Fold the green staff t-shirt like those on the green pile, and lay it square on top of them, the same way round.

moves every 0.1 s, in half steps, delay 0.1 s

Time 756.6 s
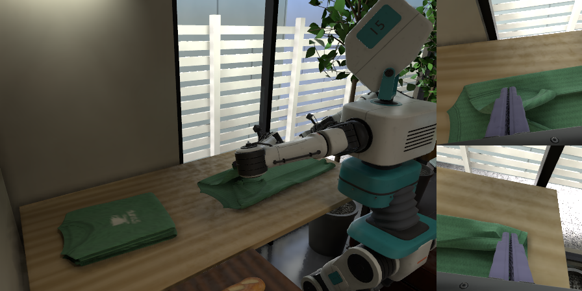C521 R603655642454567558578500562003e699573613 L519643558451562561578500563003e523590449

R504512495504500505500 L509532488501500502500
R503510498 L508528491
R502510496503500500500 L508524491
R502508496503500500500 L505518494
R502506499501500502500 L503514498
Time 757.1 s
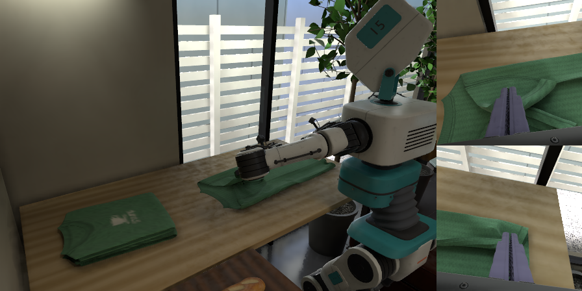C521 R604658641452564560578500562003e700577614 L522652555450561561578501562003e524591447

hold
R500502500
hold
L500500500
L500500500503500500500
hold
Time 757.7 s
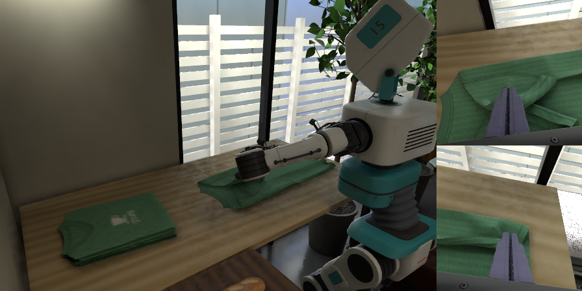C521 R604659641452563560578500562003e700578614 L522654554450561562578501562003e524592448

L499500498500500500500
L500500500
L500500500
hold
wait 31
R503498498 L503500498500502500500
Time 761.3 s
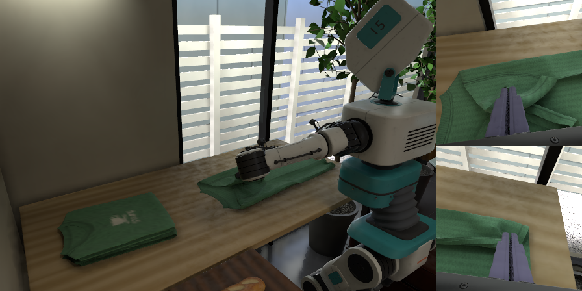C521 R604659641452563560578500562003e700578614 L522654554450561562578500562003e524592447

R505498494 L505500494500506500500
R508496491 L509500488499508498500
R510498490501500502500e504496499 L512500486499512498500
R511498489 L512500486499514498500
R512498486 L513500485499514498500
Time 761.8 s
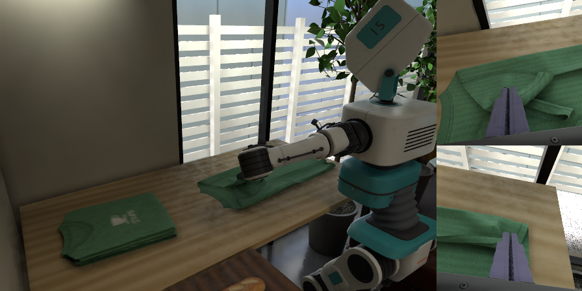C521 R606658639451563560578501563003e702578614 L524654551455561565583500556003e526589443

R513498487 L513502485499514498500
R513502487502500499500 L513502485499514498500
R511504489 L512504486499514498500
R511504489 L512506486499512498500
R511506489 L509508486499510498500
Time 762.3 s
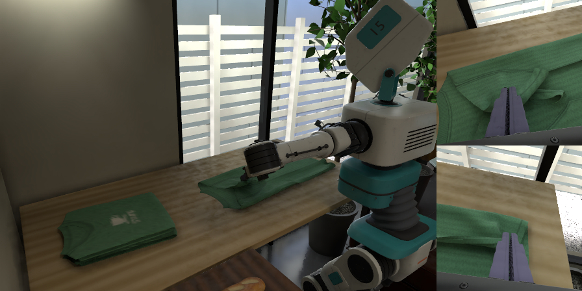C521 R609658635451562561578500563003e704578614 L528654547465563570589500545003e529582436

R510508490 L509510488497510500500
R508508494 L507508492497508500500
R505506496 L504506495500506500500
hold
hold
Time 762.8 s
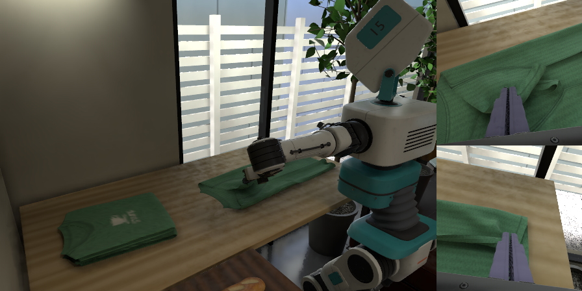C521 R612660633451563561578500563003e706580614 L530656545470564571592500538003e531579433

hold
R500500500
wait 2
R502500499500500500514 L500500500499500498514
R503500500497500500512 L500500500497500500500
R503502500 L502500499497500500500
R504500499499500498518 L503500498496500498520
R506502498499500498500 L500502497496500498500
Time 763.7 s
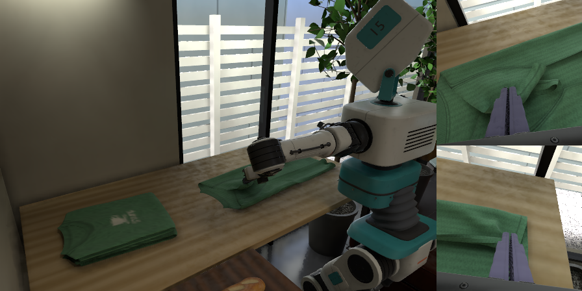C521 R612660633451563560578500563003e706580614 L530656545471565570592500538011e531579433

R504500499499500498508 L500502497496500498504
R506500498495500496500 L500500497493500498500
R506498495492500496506e499480498 L502498496489500496500
R508496494492500493500 L505494494486498495500
R508492494491500492500 L504490492485500494503
